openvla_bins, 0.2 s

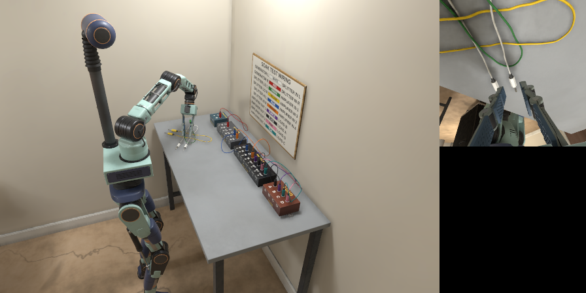R -212 -86 2033, -9 99 6, 98 10 -15, 33. Base. Camera 1098, 0 -84 -54

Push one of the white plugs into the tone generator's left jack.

128 128 128 128 128 128 61 128 128 128
